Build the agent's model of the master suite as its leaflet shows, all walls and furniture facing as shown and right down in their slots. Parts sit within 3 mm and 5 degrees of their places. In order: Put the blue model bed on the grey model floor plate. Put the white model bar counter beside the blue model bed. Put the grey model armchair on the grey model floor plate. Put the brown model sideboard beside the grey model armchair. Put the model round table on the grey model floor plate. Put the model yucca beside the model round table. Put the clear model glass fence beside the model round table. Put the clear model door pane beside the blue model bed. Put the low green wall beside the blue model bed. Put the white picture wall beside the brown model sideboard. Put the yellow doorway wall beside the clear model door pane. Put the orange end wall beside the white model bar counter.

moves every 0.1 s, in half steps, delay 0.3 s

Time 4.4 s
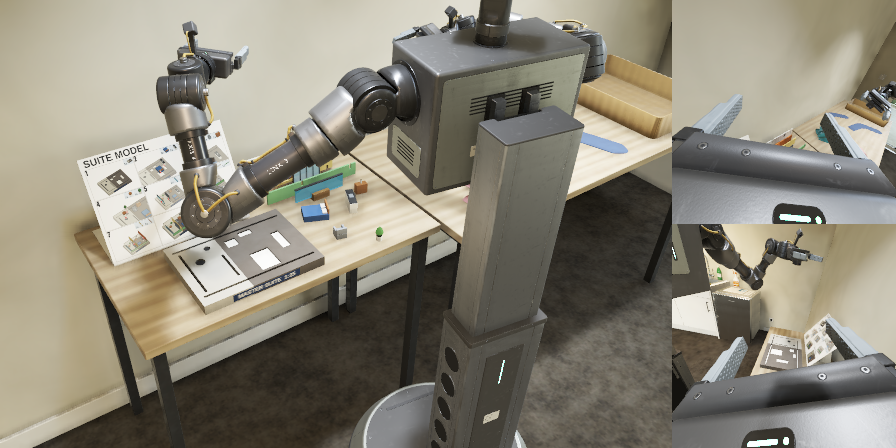C537 R543681675423507437439462570110e660677686 L429653619516507598598506483110e434697520

B500500569
B500500572
B500500575
B500500577
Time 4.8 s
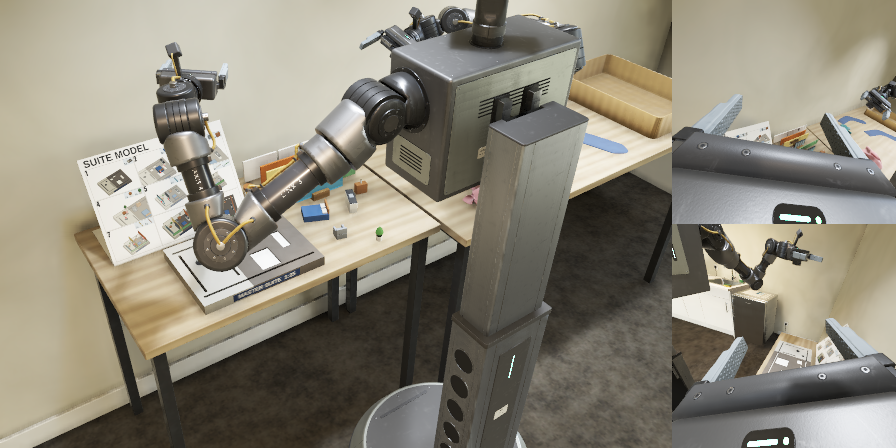C537 R522681666436507424427462557110e636677698 L420653591498507600600506502110e443697495

R500500498 L502500498 B500500580
B500500583
B500500585
L500498498 B500500585
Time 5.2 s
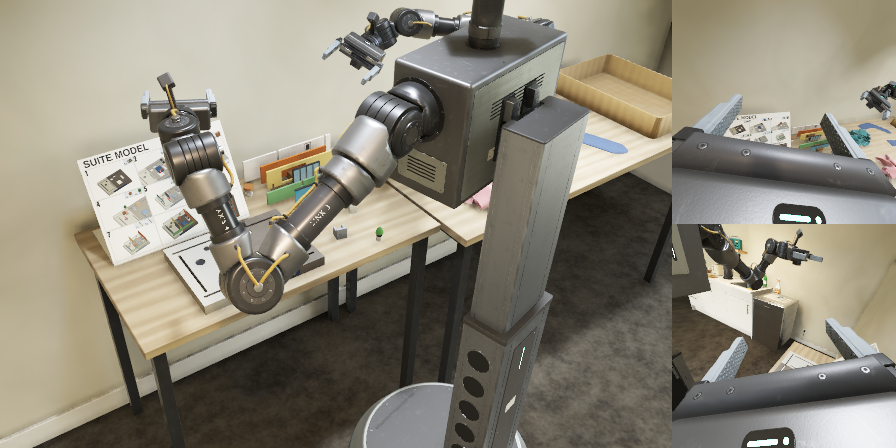C537 R499681651454507411417462540110e604677707 L417653555476507597597506524110e459697467

B500500588
B500500589
B500500588
B500500589
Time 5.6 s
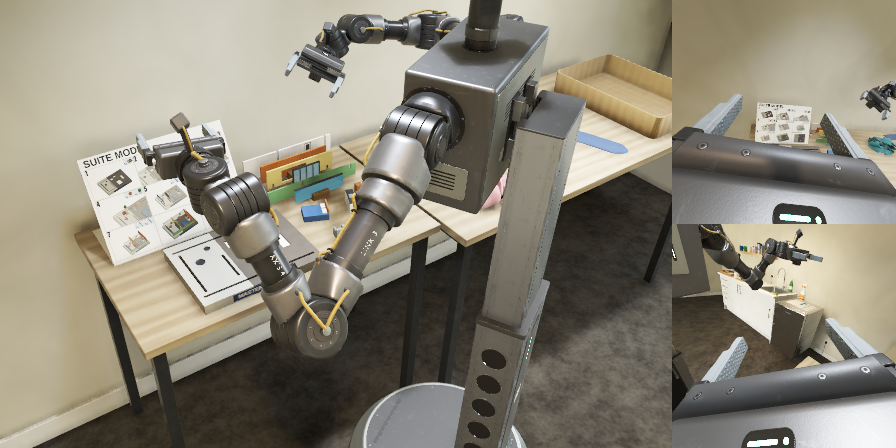C537 R478681628478507403409462518110e566677709 L423653515453507588588506547110e485697441

B500500589
B500500589
B500500587
B500500586
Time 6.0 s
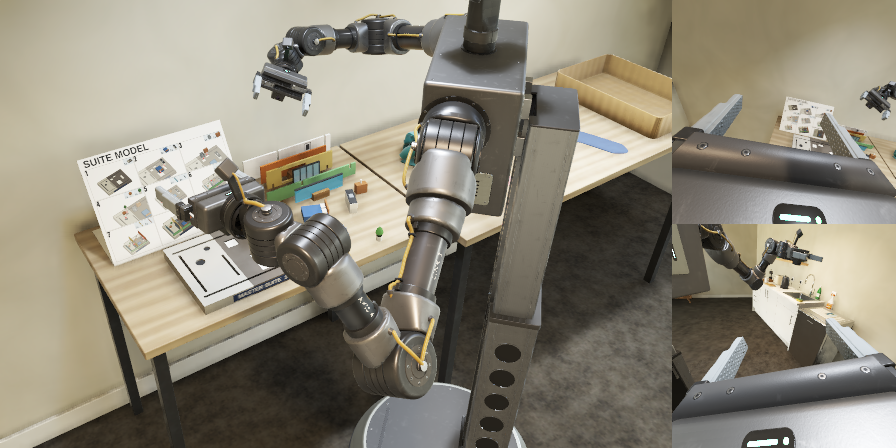C537 R463681600504507400408462494110e527677701 L439653476431507572573506568110e519697421

B500500585
B500500582
B500500581
B500500578
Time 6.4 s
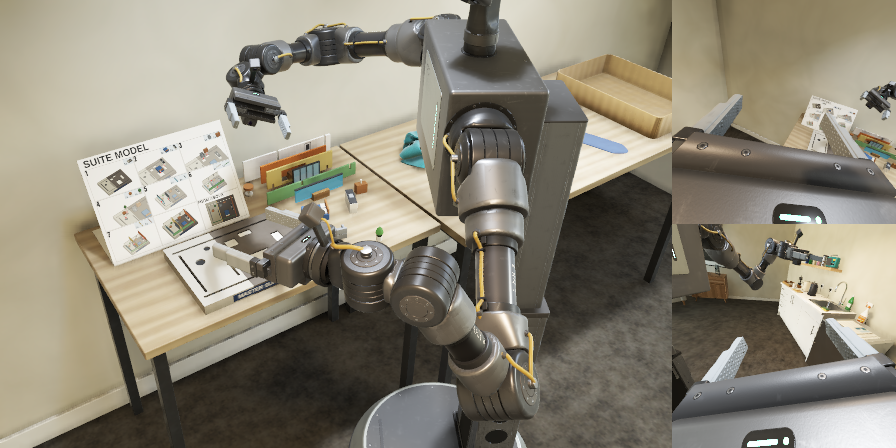C537 R456681569529507405412462470110e492677683 L464653443415507553553506585110e556697410

B500500576
B500500572
B500500569
B500500565
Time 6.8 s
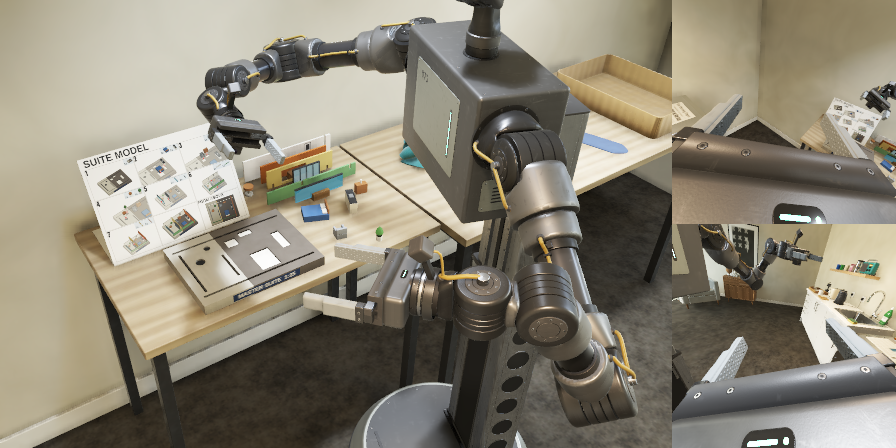C537 R457681540551507414422462451110e465677659 L494653420405507531532506595110e591697409

B500500561
R499500503 L499500503 B500500557
B500500552
B500500548
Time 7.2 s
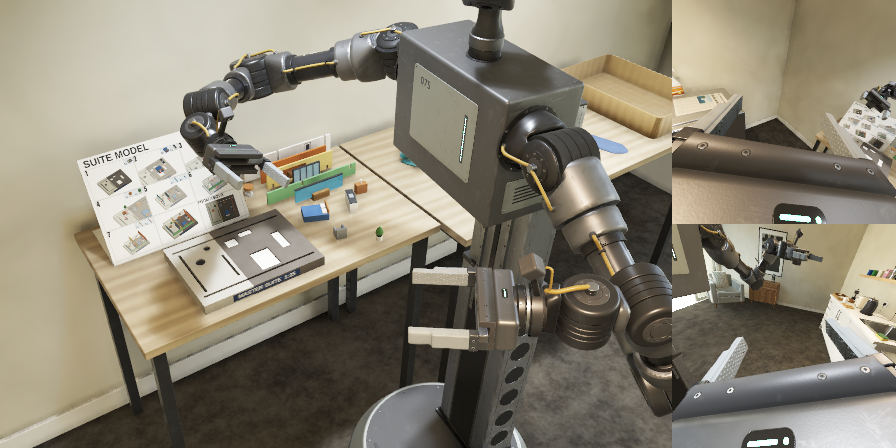C537 R463681517567507426433462436110e446677634 L524653406401507512512506599110e621697415

B500500543
B500500538
B500500533
R500500502 L498500500 B500500528
